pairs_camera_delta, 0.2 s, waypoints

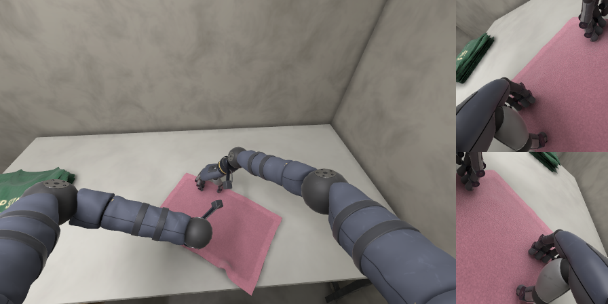R -74 152 810, -2 71 71, -98 -14 11, 55, tips 15 11 124, 21 81 125, 4 81 125, -12 81 122, -27 84 109. L -153 281 676, -2 70 72, 80 44 -40, 54, tips 15 -12 124, 21 -81 125, 4 -81 125, -13 -82 121, -28 -84 110. Base. Head 0 45. Camera 1495, 0 -71 -71

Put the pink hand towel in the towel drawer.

R: position x=+1 y=+4 z=+3 rotation rx=-0.1 ry=-0.2 rz=+0.1 grip=-1 thumb thumb_x=+0 thumb_y=+2 thumb_z=+0 index index_x=+0 index_y=+0 index_z=+0 middle middle_x=+0 middle_y=+0 middle_z=+0 ring ring_x=+0 ring_y=+0 ring_z=+0 little little_x=+0 little_y=+0 little_z=+0 | L: position x=-1 y=+1 z=+3 rotation rx=-0.1 ry=+0.0 rz=+0.0 grip=+1 index index_x=+0 index_y=+0 index_z=+0 middle middle_x=+0 middle_y=-1 middle_z=+1 ring ring_x=+0 ring_y=+0 ring_z=+0 little little_x=+0 little_y=+0 little_z=+0 | base forward=+0 left=+0 turn_left=+0.0
